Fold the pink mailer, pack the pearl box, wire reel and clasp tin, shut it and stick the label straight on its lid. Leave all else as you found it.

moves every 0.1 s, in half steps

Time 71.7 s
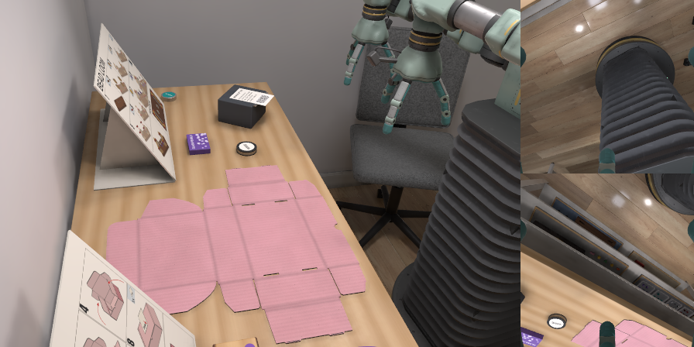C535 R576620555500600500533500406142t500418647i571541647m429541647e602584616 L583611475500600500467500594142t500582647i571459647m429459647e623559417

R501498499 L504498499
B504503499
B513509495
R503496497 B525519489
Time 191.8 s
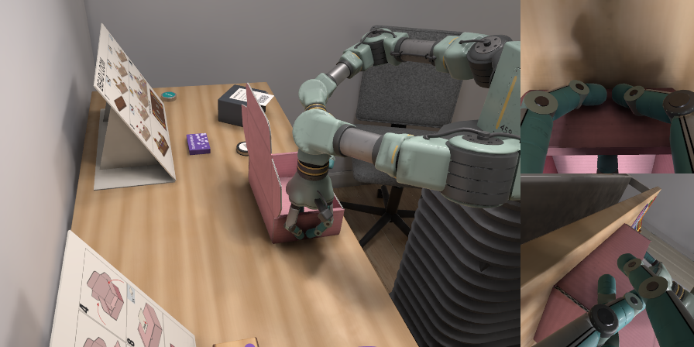C535 R547657495505535406502406465030t500534630i513513655m485508656e595614594 L531660435500600500427500432016t500516645i512494644m485492645e583587389

R528466545498514477500 Lt500512502i512492503m490494501
R507454572498524459500 L503494500t500505501i506496501m495497501
R492444594495534445500 L501494499t500501500
R483440603494538437500 L501492499
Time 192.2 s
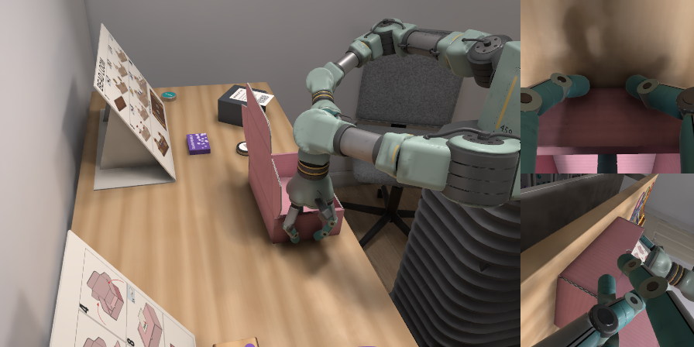C535 R549651506501533406479408467030t500534630i513513655m484508656e603608600 L531660435500600500427500432039t500527647i523487647m476486647e583587389

R481438604494540437500 L503486497m501500500
R480438602494540437500 L503474497
R480438602494538437500 L504452499
R483438603494538437500 L503432500
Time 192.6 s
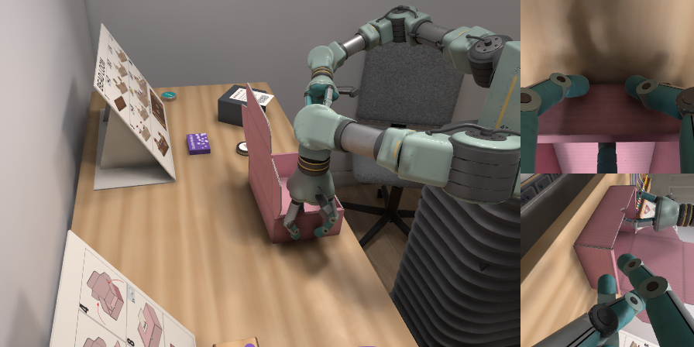C535 R545640524491532406440422480030t500534630i513513655m484508656e613599605 L531657435500600500427500432038t500527647i524487647m477486647e583585388

R483438603494538437500 L503418500
R483438603494538437500 L503414500500498500500
R487452577496530452500 L504432499
R494472544498518472500 L503460497
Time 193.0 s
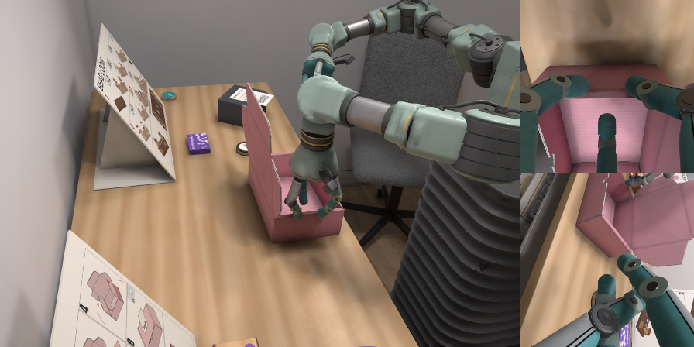C535 R541631541482534408414449498030t500534630i513513655m484508656e620594607 L531643435500600500427500431038t500527647i524487647m477486647e584576389

L503486497500500500500
R500496500
hold
hold
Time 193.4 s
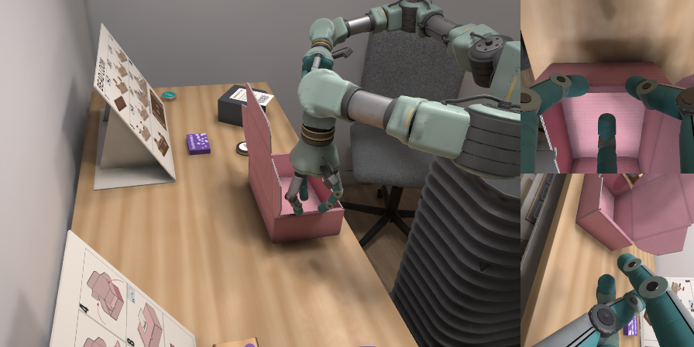C535 R541630543481535408412453500030t500534630i513513655m484508656e621593607 L531642435500600500427500431038t500527647i524487647m477486647e585576389

hold
hold
R503496494 L507498496
hold
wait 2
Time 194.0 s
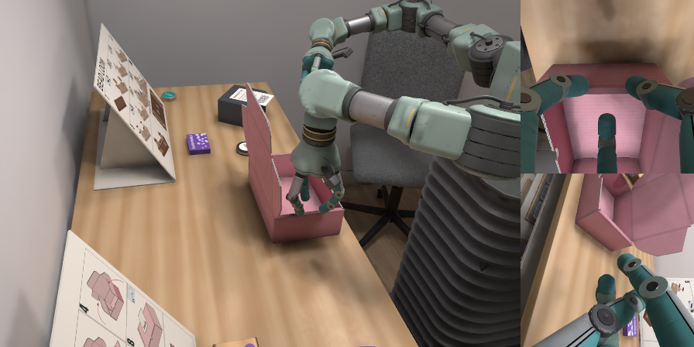C535 R541630543481535408412453500030t500534630i513513655m484508656e621593607 L531642434500600500427500431038t500527647i524487647m477486647e585575388

hold
Rt500497503i503501501m498501501
Rt500471519i521511502m480512502
R503498497t500438526i551526495m451529495
Rt500409517i570536480m433539479
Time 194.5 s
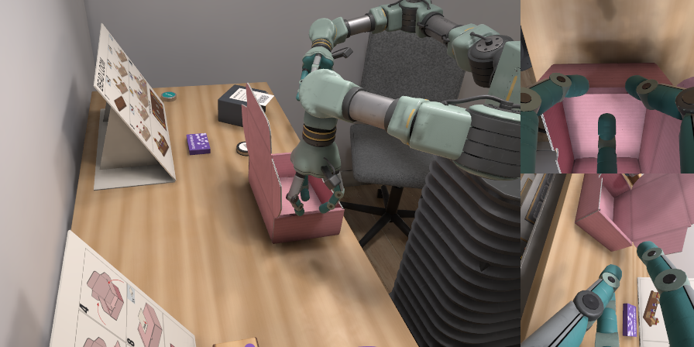C535 R541630543481535408412453500054t500494653i543528656m458524657e621593607 L531642434500600500427500431038t500527647i524487647m477486647e585575388

Rt500398490i562532473m438536472
Rt500416473i537519478m460523476
Ri519510484m479512483
Rt500477482m488507488
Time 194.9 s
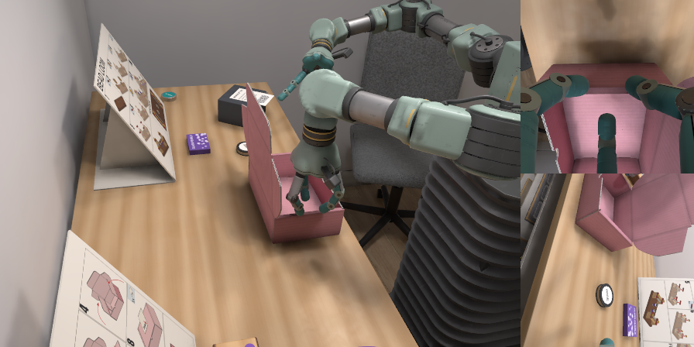C535 R541630543481535408412453500142t500396632i592554631m411551636e621594607 L531642434500600499427500431038t500527647i524487647m477486647e585575388

Rt500493492m492505491 L503496497
hold
R501498499503494503500t500504503i495497503m501500498 L506496492500498500500
R497500494513474515500t500512510i489493508m508496503 L514494468500486500500
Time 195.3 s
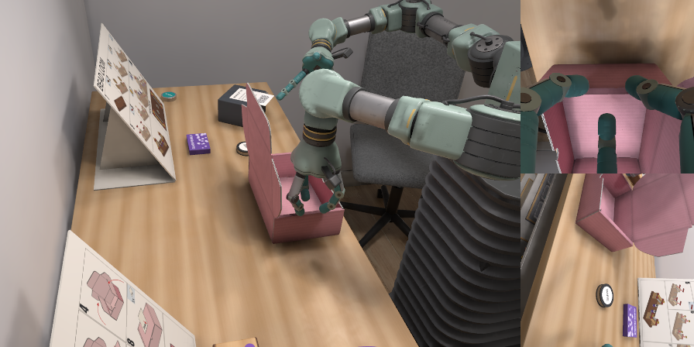C535 R541630543482536408412452499142t500394629i591553632m409552634e620594607 L532641434500600499428500431038t500527647i524486647m477486647e585575388

R492504488523452528500t500513511i489493508m508495504 L523492439500474500500
R489506483532436538500t500511509i489494508m506496504 L529490416501464501500
R490508480535432541500t500511507i489494508m509494507 L531492409501460501500
R490508480535430541500t500511507i490495507m511494508e406522456 L532490411500460500500
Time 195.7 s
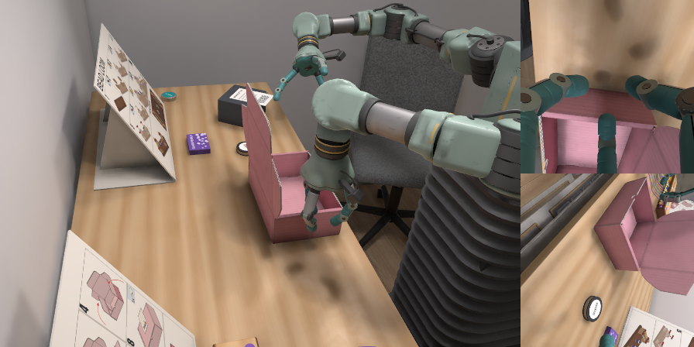C535 R539632540505550414432438460142t500410641i578545642m420546640e608599603 L536640421499600500443500418038t500527647i524486647m477486647e589574377

R491508481535430541500t500510506i491495506m511494508 L534490412500460500500
R489508483535430541500t500508504i491495504m510494505 L535490414500462500500
R491508481536430543500t500507502i492495502m510494503 L534492412500462500500
R491508478536432543500t500506501i490494501m510494501 L534490412500462500500
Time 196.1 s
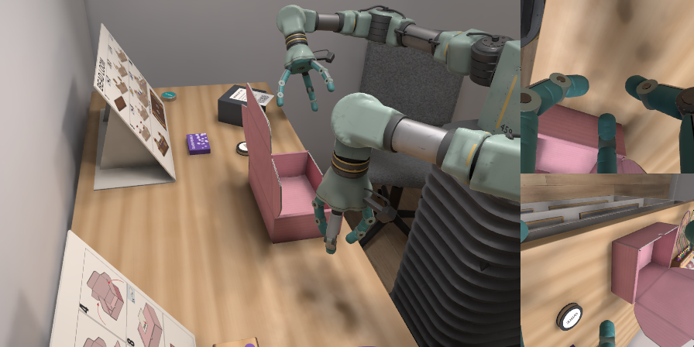C535 R538634538521567429466437430142t500420647i568540646m431540647e594600595 L541639408499600500461500408038t500527647i524486647m477486647e597574364

R491508478536430543500t500505500i489493500m510494500 L532490411500460500500
R492508480536430543500t500505500i490494500m510495500 L534490412500460500500
R492510480535430541500t500509500i490494500m510495500 L532490414500460500500
R495510480535432541500t500509500i489494500m510494500 L532490414499462499500
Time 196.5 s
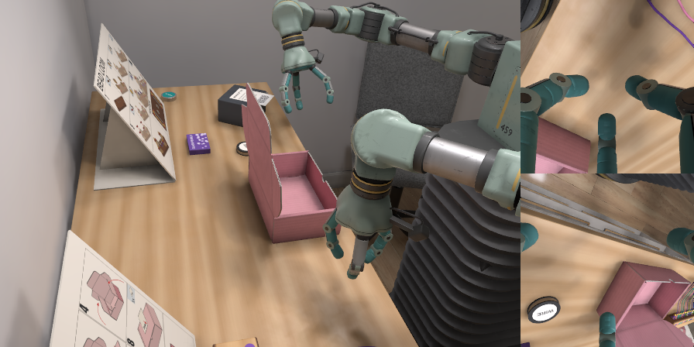C535 R536637535526587459520454414115t500430647i554531647m445532647e586597589 L547638391499600500487500401038t500527647i524486647m477486647e605573353

R495510480535432541500t500509500i489494500m510494500 L532490414500462500500
R495510480536430543500t500508500i496498500m509495500 L534490412500462500500
R497510479536430543500t500508500i496497500m504498500 L534490412500460500500
R497510479536430543500t500509500i497498500m503498500 L532490411500460500500
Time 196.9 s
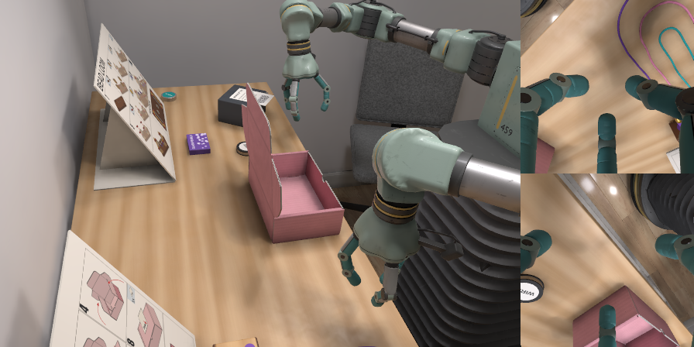C535 R535640533513598487562482424095t500440647i547527647m454527647e581593585 L552637376499600500510500400038t500527647i524486647m477486647e614574345

R498510480532436538500t500509500 L529492419500464500500
R498506486521456526500t500499500i496498500m504497500 L521494446500476500500
Rt500502500i491495499m509495499 L511496474
Rt500503500i500501500m501500500
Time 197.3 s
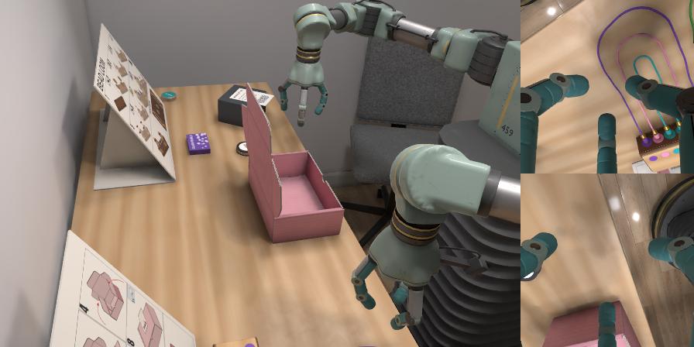C535 R534641531500600501580501441086t500444647i542524646m458524647e580591583 L555636367499600500523500403038t500527647i524486647m477486647e620574340

R501498501500500500500i502502500m498501500
hold
Ri502501500
hold
R503498500 B501497502
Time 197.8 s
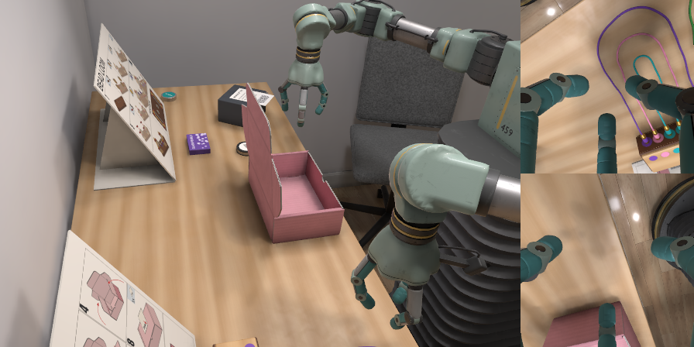C535 R534641531500600501581501441086t500448647i544526646m456525647e580591583 L555636367500600500523500403038t500527647i524486647m477486647e620574340

B502489506
B504478513
B506467519
B508456526
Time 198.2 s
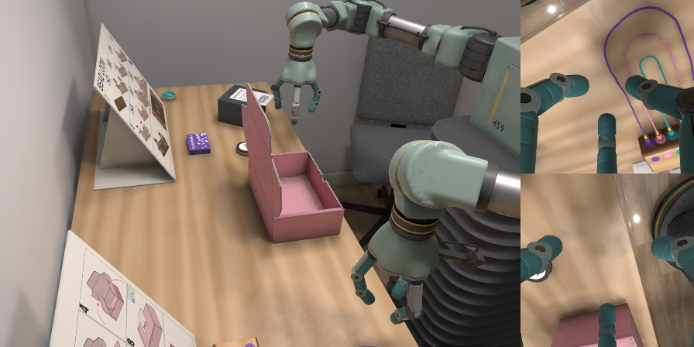C535 R528641534500600501583501444086t500448647i544526646m456525647e573591587 L555636371499600500527500404038t500527647i524486647m477486647e621574345

B510447530
B512440535
B514435538
B515431541
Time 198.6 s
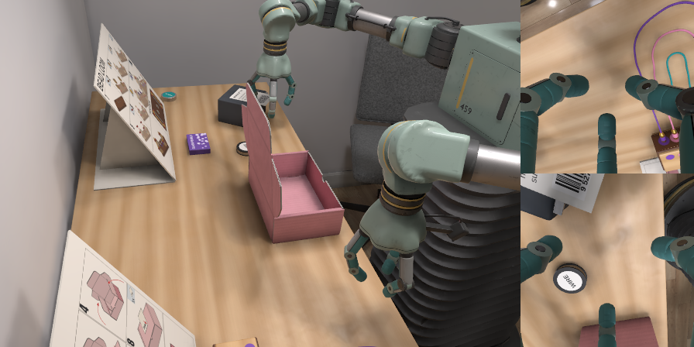C535 R511641542500600501588501452086t500448647i544526646m456525647e552591599 L554636383500600500536500407038t500527647i524486647m477486647e622574363

B515430542
B515430541
B514433539
B513437536
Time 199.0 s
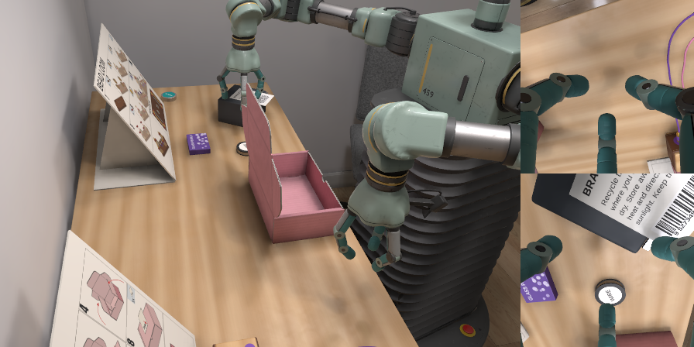C535 R493641549500600501592500461086t500448647i544526646m456525647e525591610 L552636395500600499545500411038t500527647i524486647m477486647e622574383

B511444533
B510452529
B508461523
B505472517
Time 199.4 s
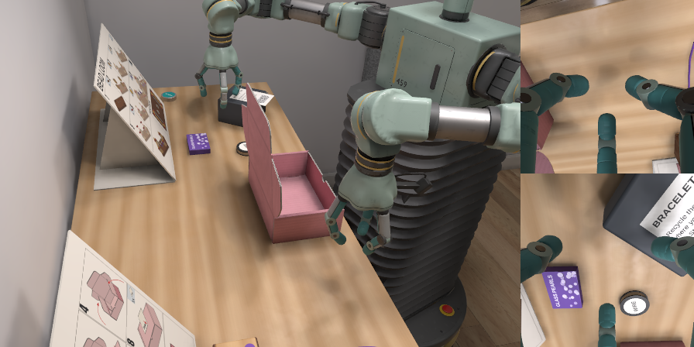C535 R477641553500600501595500469086t500448647i544526646m456525647e505591616 L549636405500600499553499415038t500527647i524486647m477486647e621574398

B503483510
hold
hold
hold
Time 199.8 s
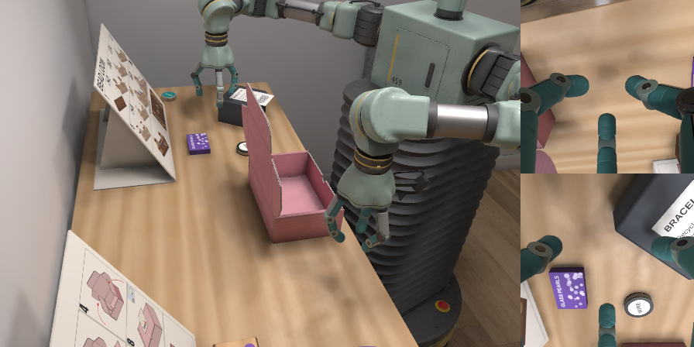C535 R475641553500600501596501471086t500448647i544526646m456525647e501591618 L549636405500600499554500416038t500527647i524486647m477486647e620574401

hold
hold
R486500464
R474498424
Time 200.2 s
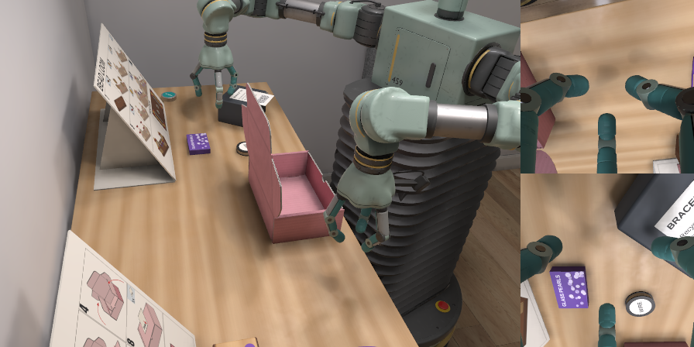C535 R474641551500600501596500470086t500448647i544526646m456525647e501591617 L549636406500600499554499416038t500527647i524486647m477486647e620574401

R464498387500498500500
R461498381 L504500496
R463498382499498501500
R464496392
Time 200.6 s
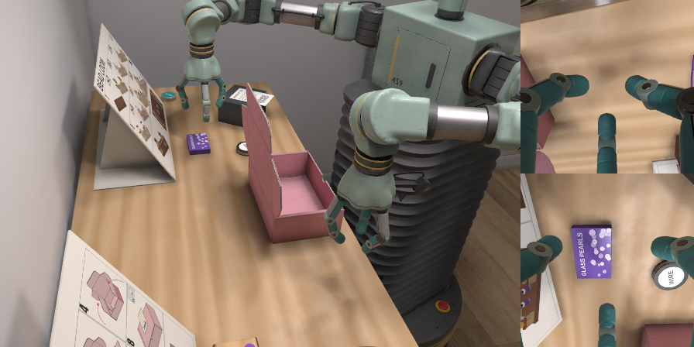C535 R467641530500600501596500471086t500448647i544526646m456525647e494590597 L549636405500600500554500416038t500527647i524486647m477486647e620574401

R477496424
hold
hold
hold
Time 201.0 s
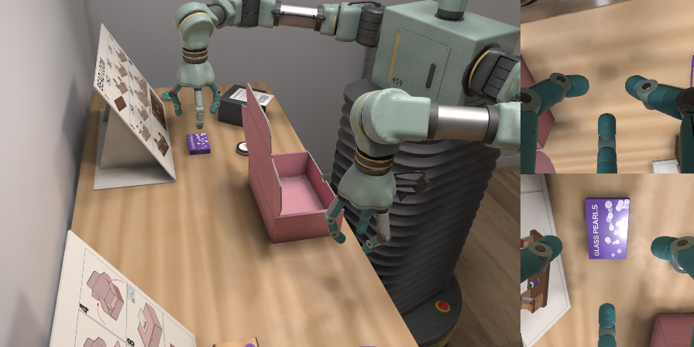C535 R465641523500600500596500471086t500448647i544526646m456525647e493590587 L549636405500600499554500416038t500527647i524486647m477486647e620574401

hold
R501498501499500499500
hold
R501514501
